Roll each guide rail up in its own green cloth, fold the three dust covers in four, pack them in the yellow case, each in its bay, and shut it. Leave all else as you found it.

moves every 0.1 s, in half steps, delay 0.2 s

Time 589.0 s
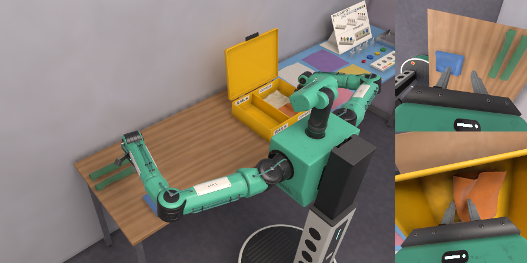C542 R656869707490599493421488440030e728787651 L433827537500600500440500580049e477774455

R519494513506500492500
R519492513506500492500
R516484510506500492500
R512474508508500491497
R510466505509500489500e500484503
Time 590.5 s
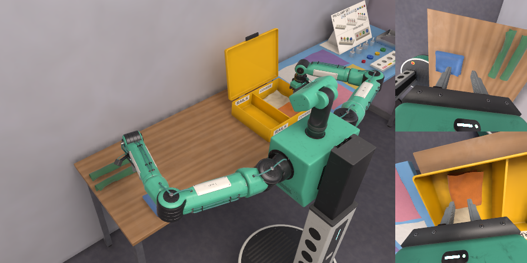C542 R649842701500600501420501440031e728781651 L433827537500600500440500580049e477774456

hold
hold
hold
B500503500
R502498499 B500513500
B500527500
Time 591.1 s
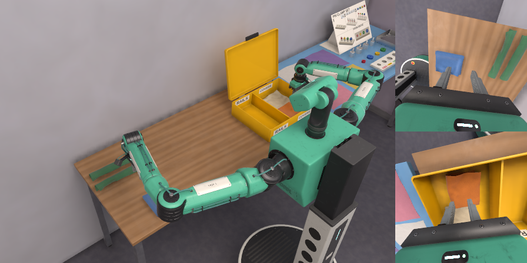C542 R649842701500600501420500440031e728781651 L433827537500600500440500580049e477774455

B500539500
L492506491502500499500 B500549501
B500556501
B500559501
B500559501
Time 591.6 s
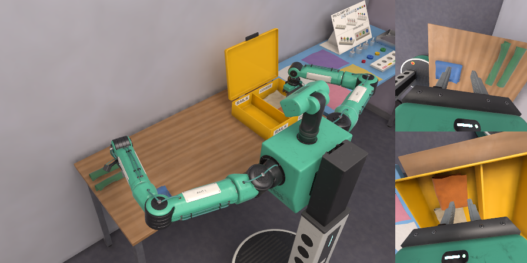C542 R633842689500600501420500440031e710781638 L417827525500600500440500580049e459774441

B500555501
B500547501
B500537500
B500524500
B500511500
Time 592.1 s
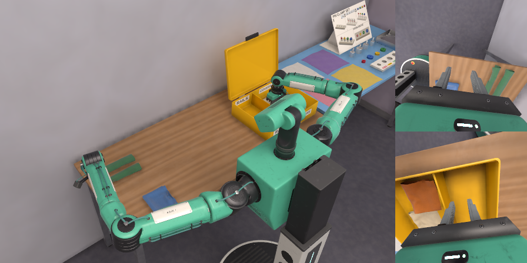C542 R608842670500600501420501439031e687781621 L393828506500600500440500580049e437774424

hold
hold
hold
hold
L499500496
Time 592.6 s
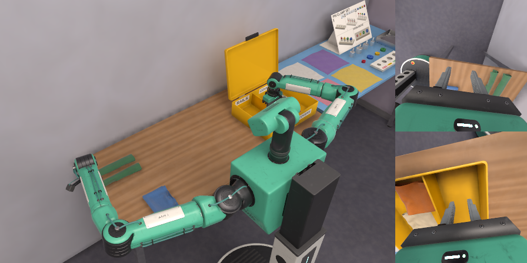C542 R606843668500600501420500440031e685781619 L391827505500600500440500580049e435774422

R502498499 L502498499 B505505500
B514515500
B524526500
B532535500
B536540500
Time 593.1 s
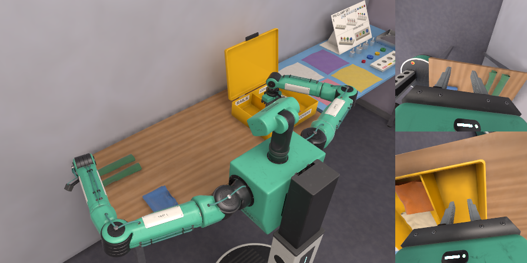C542 R601843669499600501420500440031e676781620 L386826505499600500440500580049e426774423

B538541499
B535538499
B529532500
B521523500
B512512500
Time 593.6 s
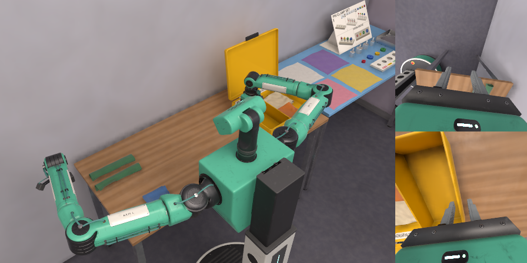C542 R571842671500600501420501440031e649781622 L355828507500600500440500580049e398774425

hold
hold
hold
hold
hold
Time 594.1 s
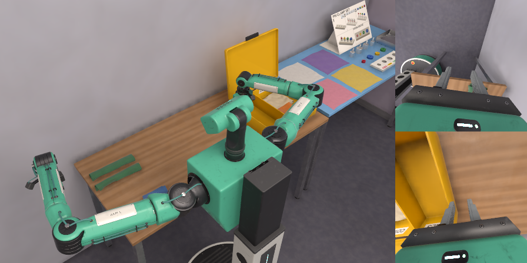C542 R566842672500600501420500440031e645781623 L350826508499600500440500580049e394774426

hold
hold
hold
hold
R498498494500498500500
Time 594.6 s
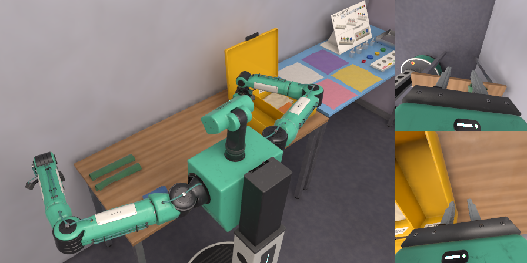C542 R565842672500600501420500440031e645781623 L350827508500600500440500580049e394774426

R482492473500486500500
R465488451500474500503
R457486442500468500500
R457486442500468500500
R457486442500468500500
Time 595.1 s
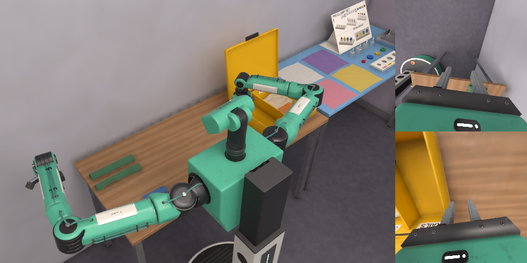C542 R560841665500600501429501429034e643781624 L350827508500600500440500580049e394774426

R457488442498468501500
R458490444497468500500
R458490444499470498500e469490519
R457490442500468500500
R458490444498468501500
